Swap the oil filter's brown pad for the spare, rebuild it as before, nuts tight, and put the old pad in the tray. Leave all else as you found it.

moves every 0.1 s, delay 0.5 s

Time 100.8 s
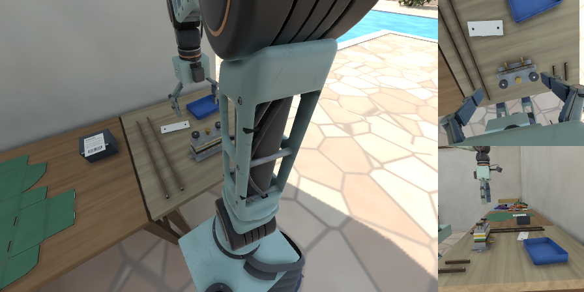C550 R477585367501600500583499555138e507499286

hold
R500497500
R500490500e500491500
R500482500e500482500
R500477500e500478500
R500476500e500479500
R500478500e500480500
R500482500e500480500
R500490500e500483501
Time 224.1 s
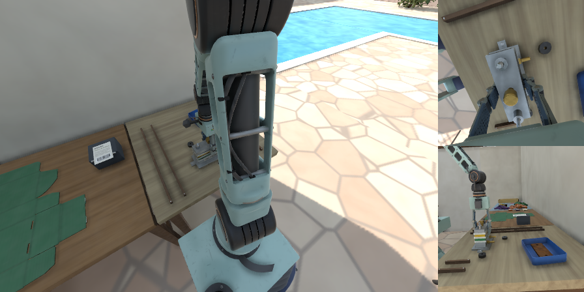C550 R485636363500600500445500584057e501504303

hold
hold
hold
R500500500500500500515
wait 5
R500495500
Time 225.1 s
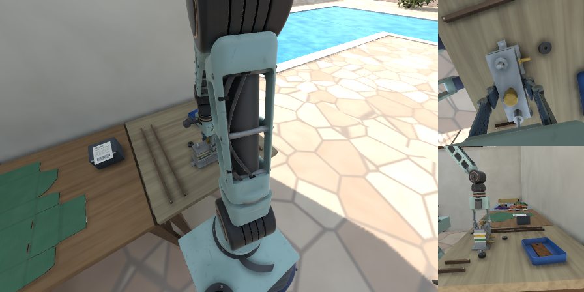C550 R485636363500600500445500584057e501504303

R500483500
R500468500
R500454500500498500500
R496451502500496500500
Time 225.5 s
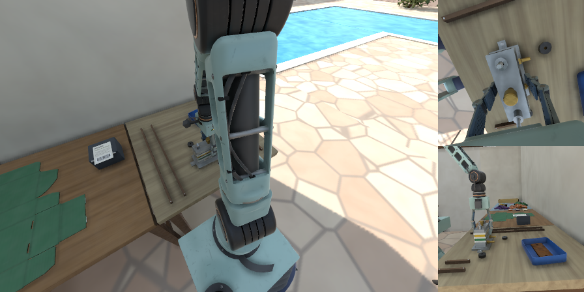C550 R485636363500600500445500584072e501504303

R487458508500493500500
R475470516500490500500
R460483526499488500500
R452496531499487500500
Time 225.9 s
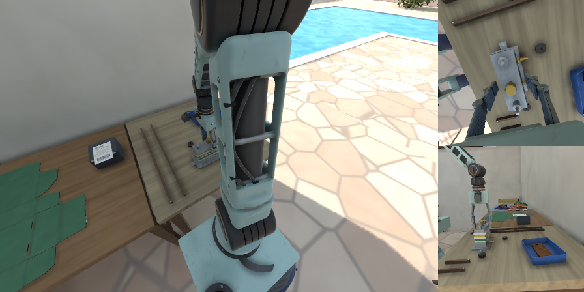C550 R485626363500600500445500583072e503502298

R454507529500488500500
R463517522500489501500
R478531513500490501500
R491543506501491501500
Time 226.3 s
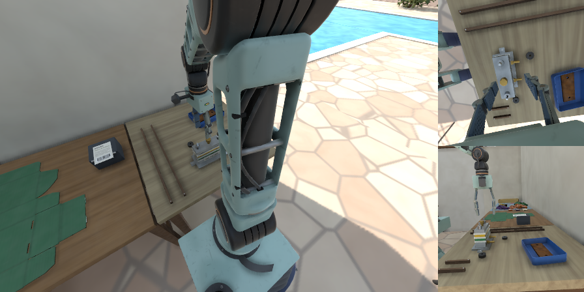C550 R480610367500600501437499578072e504500292

R498551502501490501500
R500551500501491501500
R500541500501493500500
R500525500501495500500
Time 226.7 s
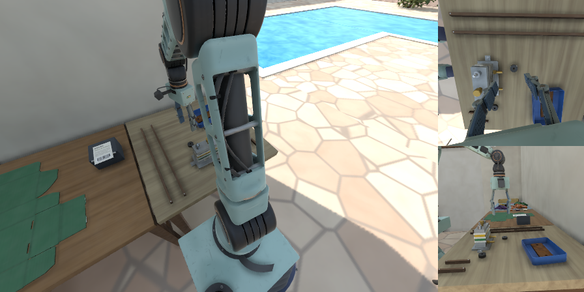C550 R459614379501600499423501564072e496506307

R500511499
hold
hold
R500500500
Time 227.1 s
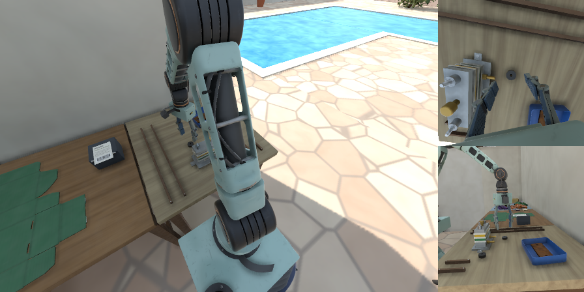C550 R458635380500600499415500552072e491512316

hold
hold
R500510500500500500478
R500520501
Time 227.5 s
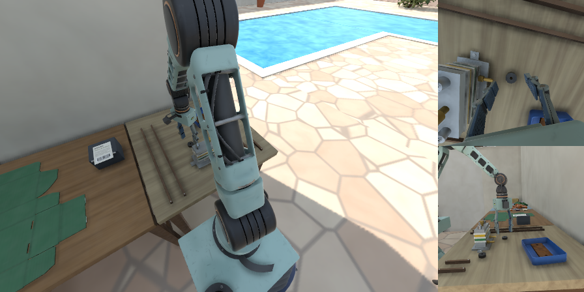C550 R458640380500600500413500549072e490514319

R500523501
R501519500
R501510500
R500503500
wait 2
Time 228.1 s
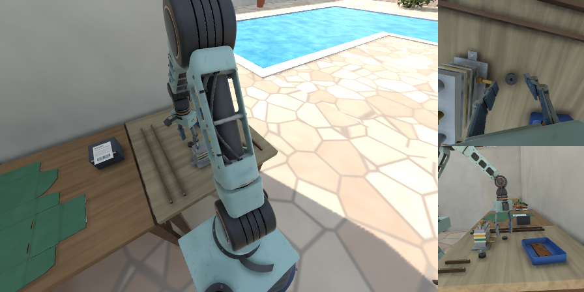C550 R458644380500600500413500549066e489515322

hold
R500500500500500500475
hold
hold
hold
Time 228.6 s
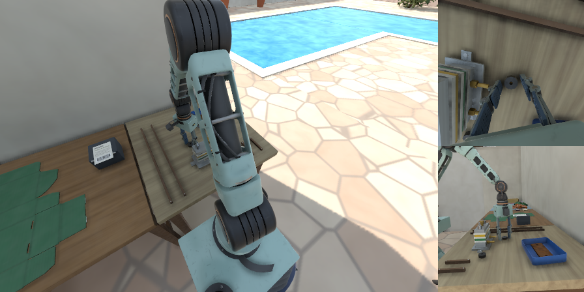C550 R458649380500600500413500549050e488518324

hold
hold
R500492500500499500492
R500479500500497500500
R500463500500494500500
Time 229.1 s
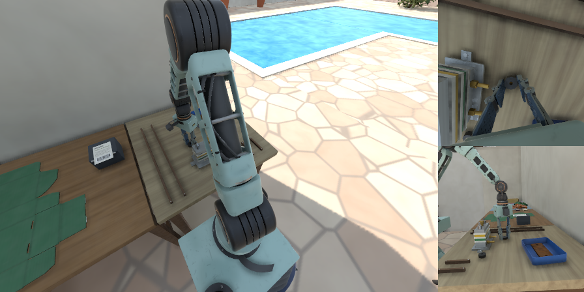C550 R458649380500600500413500549032e488518324

R500449500500490500500
R501441498500487500500
R504442494499486500500
R509451486499486500500
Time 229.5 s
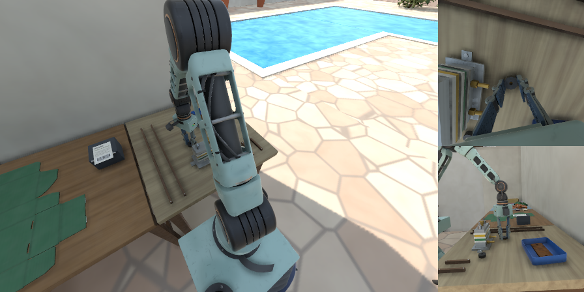C550 R458648380500600500413500549031e488517323

R515467475499486500500
R521485466500488500500
R525498459500489500500
R524503459499490499500
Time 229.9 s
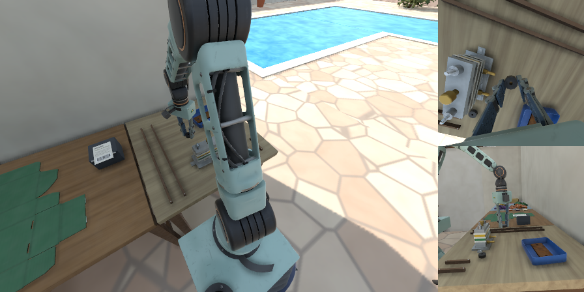C550 R458627380500600501407500536031e494510314

R518503469499493499500
R511502482499496499500
R505501493
hold
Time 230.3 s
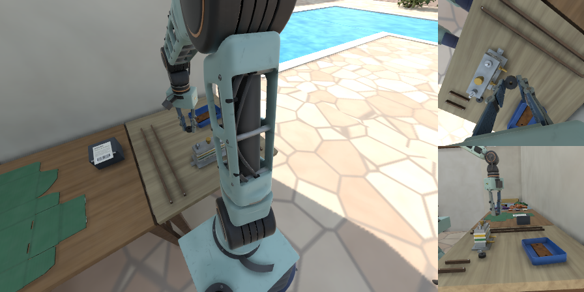C550 R465612369499600501401499517031e502502299

hold
hold
hold
R500501500
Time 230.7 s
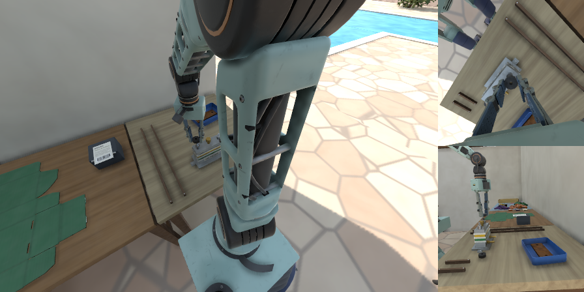C550 R473613356500600501400500505031e506499287

R500503501
R500505501
R500506500
R500506500
R500505500
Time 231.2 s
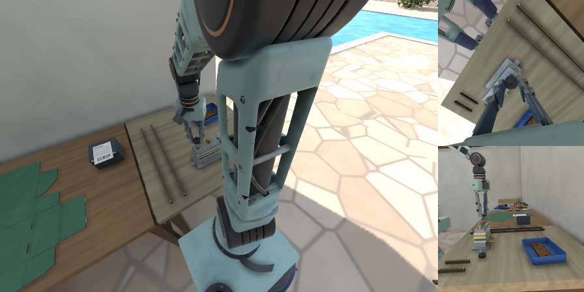C550 R473613355500600500400500505031e506499287

R500505500
R500505500
R500505500
R500505500
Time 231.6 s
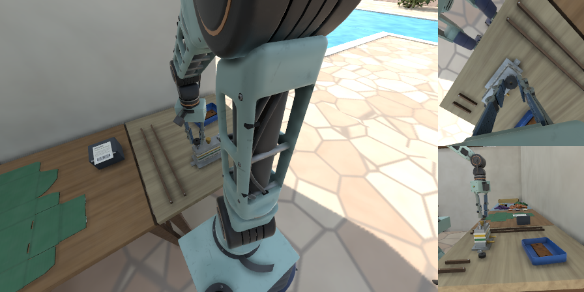C550 R473615355500600500400500505031e506499288

R500500500
hold
hold
hold
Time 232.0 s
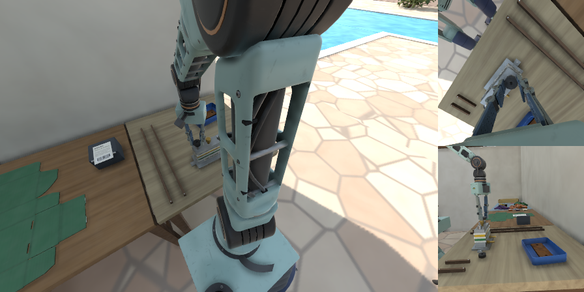C550 R473618356500600500400500505031e506500289

hold
hold
R500500500500503500500
R500500500500509500500
R500500500500528500500
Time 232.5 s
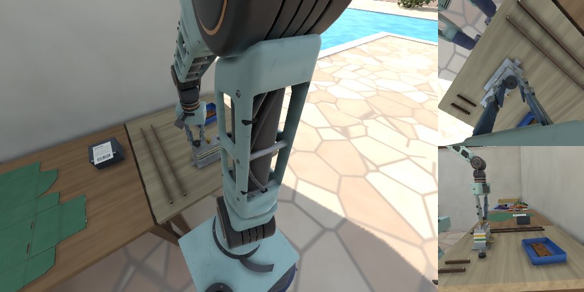C550 R473618355500600500400500505031e505500289

R500500500500548500500
R500500500500557500500
R500500500500558500500
R500500500499559500500
R500500500499558500500
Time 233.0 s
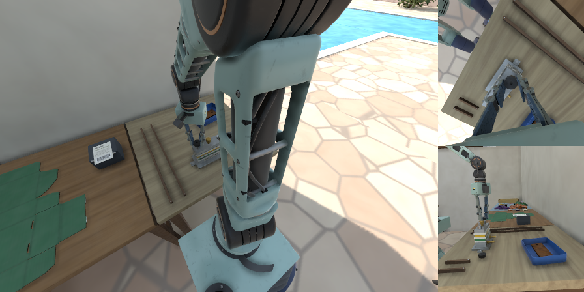C550 R473618355500600500401500511031e505500289

R500500500500557500500
R500500500499559500500
R500500500499558500500
R500500500499558500500
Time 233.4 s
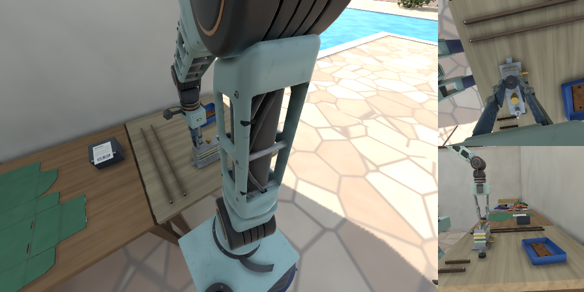C550 R473618355500600500439500579031e505500289

R500500500499558500500
R500500500499558500500
R500500500499559500500
R500500500500558500500
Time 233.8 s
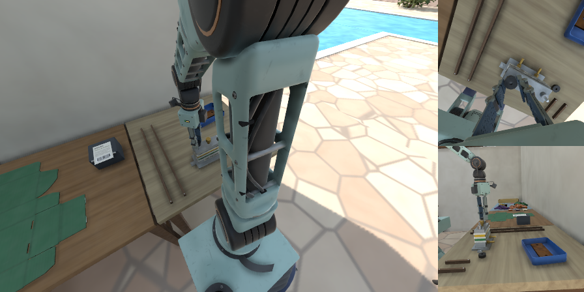C550 R473618355500600500522500597031e505500289

R501500500500558500500
R501500500500557500500
R501500500499558500500
R501500500499559500500
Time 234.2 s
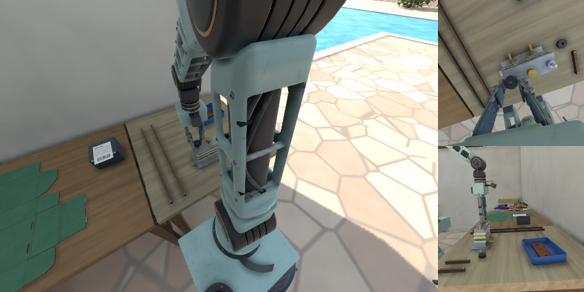C550 R473618355500600500594500534031e504500289

R501500500499559499500
R500500500499559499500
R500500500499558499500
R500500500500558500500
